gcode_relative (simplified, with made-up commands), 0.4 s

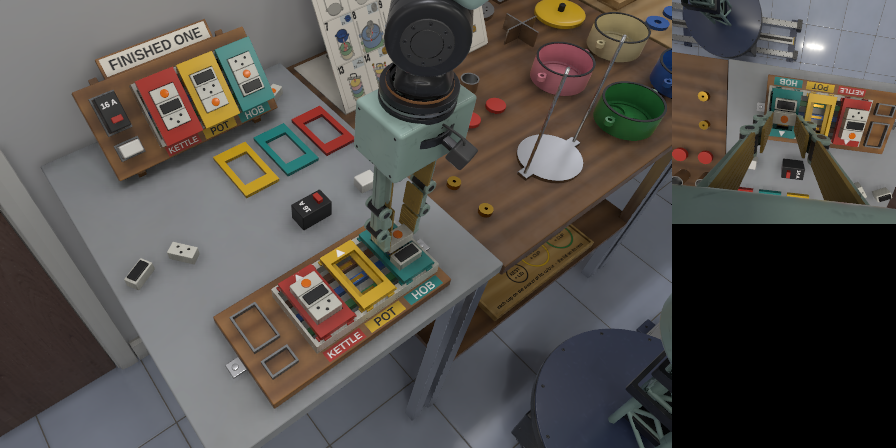R 452 -449 100, 0 0 -100, 100 0 0, 42. Base. Camera 829 -112 747, -38 -48 -79, -80 61 1

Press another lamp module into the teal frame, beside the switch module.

G91 G1 X0.0 Y-0.5 Z-4.5 A0.0 B0.0 C0.0 S33.3
